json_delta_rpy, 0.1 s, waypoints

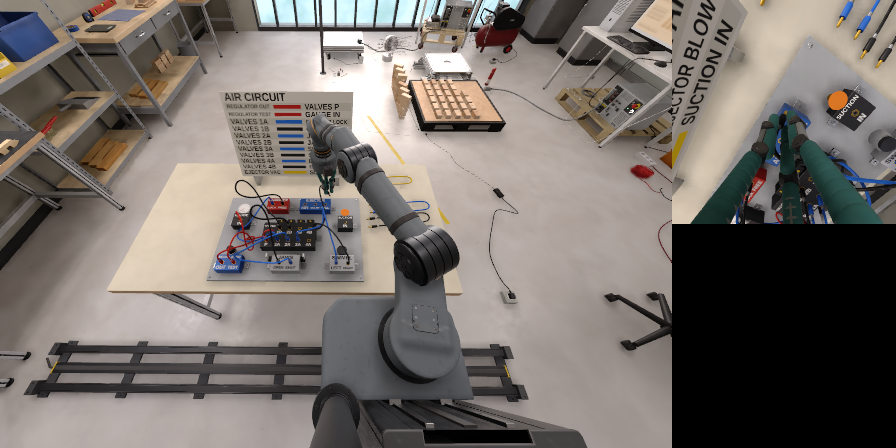R 671 202 96, -2 -6 -100, -26 -96 6, 15. Base. Head 0 57. Camera 10 168 843, 54 0 -84, 0 -100 0

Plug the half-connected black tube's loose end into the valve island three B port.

{"arm": {"position": {"x": 5.9, "y": 25.1, "z": 3.6}, "rotation": {"roll": 6.4, "pitch": -0.9, "yaw": -3.3}, "grip": 0.00}, "base": {"forward": 0.0, "left": 0.1, "turn_left": 0.0}}
